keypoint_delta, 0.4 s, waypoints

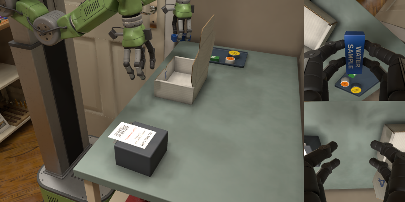R -30 428 827, 17 98 -6, 38 -1 93, 58, tips 19 -37 147, 18 37 147, -18 37 147, -18 -37 147. L 129 459 1207, 0 100 0, -22 0 97, 26, tips 19 21 146, 18 -21 146, -18 -21 146, -18 21 146. Base. Camera 597, 0 55 83, 100 0 0

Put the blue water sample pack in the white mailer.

R500500500499501495502501503t500500500i500500500m500500500r500500500 L524529386519500485481500515t500490496i500514496m500513496r500486495 B500500500
